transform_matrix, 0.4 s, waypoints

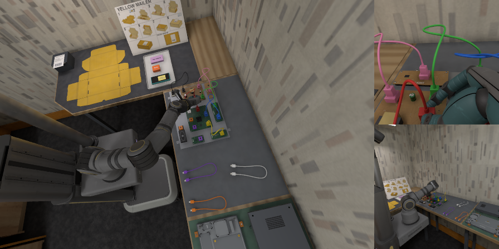R 552 305 50, 9 74 -67, 97 -22 -11, 1, tips 12 29 104, 17 46 105, 5 38 53. Base. Camera 490 -239 903, -2 41 -91, 97 -22 -12
matrix: 0.231 0.968 0.093 0.552 0.637 -0.223 0.738 0.305 0.735 -0.111 -0.669 0.050; gripper: 0.001; thumb: 0.012 0.029 0.104; index: 0.017 0.046 0.105; middle: 0.005 0.038 0.053
base: 0.000 0.000 0.000

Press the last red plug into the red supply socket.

matrix: 0.243 0.966 0.093 0.551 0.639 -0.232 0.733 0.304 0.730 -0.119 -0.673 0.045; gripper: 0.000; thumb: 0.017 0.045 0.098; index: 0.017 0.030 0.097
